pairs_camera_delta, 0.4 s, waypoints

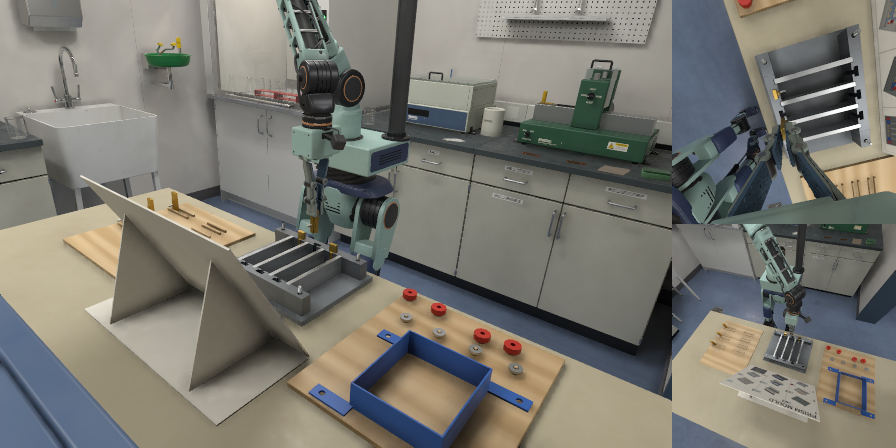R -47 -39 1020, -4 91 40, -65 28 -71, 7. Base. Camera 521, 3 -92 -40

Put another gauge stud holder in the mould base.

position x=+6 y=+21 z=+7 rotation rx=-0.2 ry=+0.1 rz=-0.3 grip=-7 | base forward=+0 left=+0 turn_left=+0.0
